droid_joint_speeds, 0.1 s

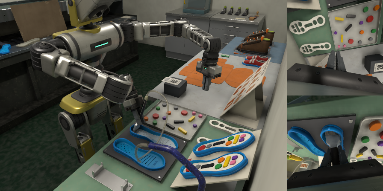R joints 75 -13 -120 109 -133 99 -60, 281 48 873, 54 -14 -83, -13 96 -25, 21. L joints 90 55 -92 92 90 -88 107, 480 298 1015, 0 -1 -100, -94 34 -1, 5. Torso joints 479. Base. Camera 806 -603 1512, -53 68 -51, 79 61 -1

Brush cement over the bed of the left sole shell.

[0.00, 0.00, 0.00, 0.00, 0.00, 0.00, 0.00, 1.00, 0.00, 0.00, 0.00, 0.00, 0.00, 0.00, 0.00, 0.93, 0.000, 0.000, 0.000, 0.00]
